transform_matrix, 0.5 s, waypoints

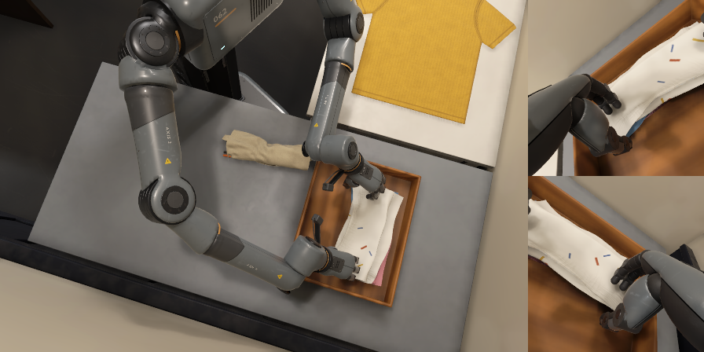R 666 -201 56, -4 6 -100, 91 41 -1, 50, tips 17 13 124, 27 80 124, 6 80 124, -16 80 121. L 582 -13 55, 3 -6 -100, -91 -42 -1, 50, tips 17 -14 124, 27 -80 125, 6 -80 125, -16 -80 121. Base. Camera 522 -340 1165, -14 14 -98, 71 70 0
right matrix: -0.408 0.912 -0.036 0.666 0.911 0.409 0.058 -0.201 0.067 -0.010 -0.998 0.056; gripper: 0.050; thumb: 0.017 0.013 0.124; index: 0.027 0.080 0.124; middle: 0.006 0.080 0.124; ring: -0.016 0.080 0.121
left matrix: 0.420 -0.907 0.035 0.582 -0.905 -0.421 -0.059 -0.013 0.068 -0.007 -0.998 0.055; gripper: 0.050; thumb: 0.017 -0.014 0.124; index: 0.027 -0.080 0.125; middle: 0.006 -0.080 0.125; ring: -0.016 -0.080 0.121
base: 0.000 0.000 0.000

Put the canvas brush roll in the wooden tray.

right matrix: -0.410 0.912 0.017 0.655 0.909 0.407 0.085 -0.208 0.070 0.050 -0.996 0.107; thumb: 0.017 0.013 0.123; index: 0.026 0.080 0.124
left matrix: 0.388 -0.921 0.028 0.569 -0.920 -0.389 -0.054 -0.016 0.061 -0.005 -0.998 0.111; gripper: 0.077; thumb: 0.017 0.000 0.124; index: 0.028 -0.093 0.125; middle: 0.006 -0.093 0.125; ring: -0.017 -0.093 0.121
